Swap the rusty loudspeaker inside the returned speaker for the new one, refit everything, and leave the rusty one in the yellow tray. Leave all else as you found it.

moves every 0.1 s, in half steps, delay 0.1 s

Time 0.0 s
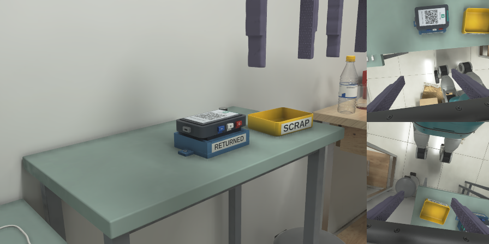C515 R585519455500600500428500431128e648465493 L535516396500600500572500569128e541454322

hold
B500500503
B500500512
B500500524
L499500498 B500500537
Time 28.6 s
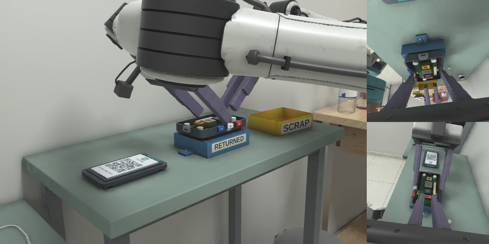C515 R519545446445571455436499577018e617515516 L511547440555569547436500576073e497502337

hold
hold
hold
hold
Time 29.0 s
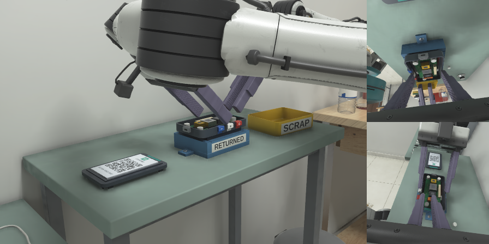C515 R520544443446571455435499576018e616515516 L511547440555569547436500576073e497502337

R498512501
R498522501499500498500e503502503
R499524503
R499518503
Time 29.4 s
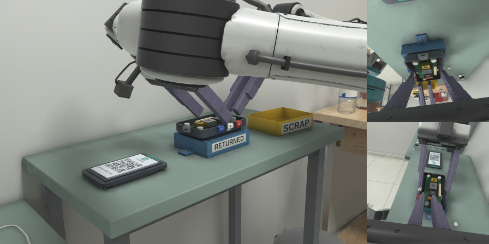C515 R520547443446571454435500576018e616515516 L511547440555569547436500576073e497502337

R500512500
hold
hold
R498500501500502500482
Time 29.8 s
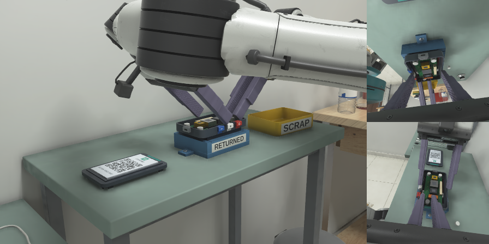C515 R520549443446571454435500576018e617516516 L511547440555569547436500576073e497502337

hold
R498500501500500500500
hold
R498502501
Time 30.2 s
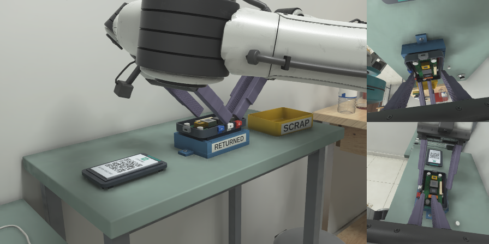C515 R520549443446571455436500577011e617516516 L511547440555569547436500576073e497502337

hold
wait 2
R498496501
R498490501
R498484501
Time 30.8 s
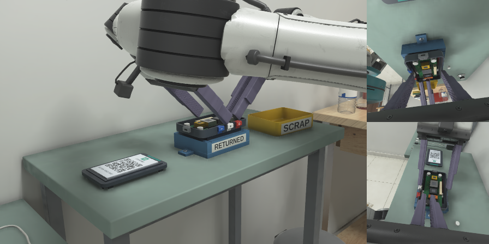C515 R520549443446571455436500577011e617516516 L511547440555569547436500576073e497502337

R501484502
R498484501
R498484501
R498490501
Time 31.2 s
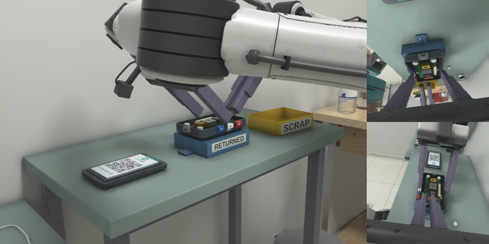C515 R520544443446571455436500577011e616514516 L511547440555569547436500576073e497502337

hold
hold
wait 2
R500502523 L497496497
R500502549 L490472495
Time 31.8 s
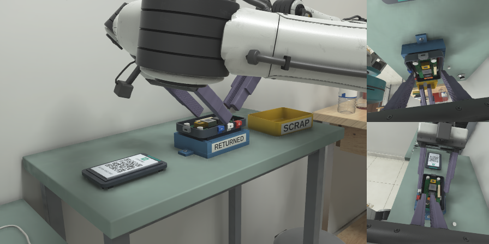C515 R520544444446571455436500577011e617514517 L511547440555570546436500577073e497502337

R501502575 L462460489
R501508587 L434470478498500501460
R500540566 L439498480500500500460
R501570536 L466522489500500500460
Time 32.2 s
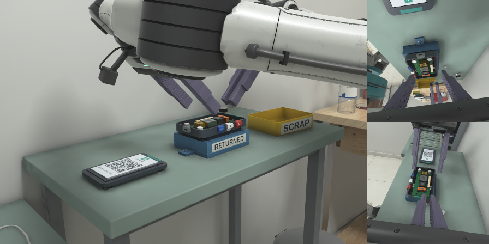C515 R520546460446571454436500577011e625518519 L501541436554571546435500576073e497501339

R501568515 L487522494
R501548504 L496508500500500500460
R500534500 L500500500501500502472
R499528498500500500511
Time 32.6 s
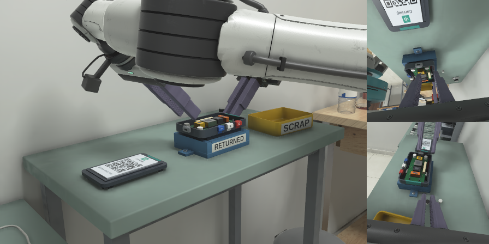C515 R520558463446571454436500577011e627523519 L498545436555570546436500577033e497502339

R500516500 L500500500
R500506500
hold
hold
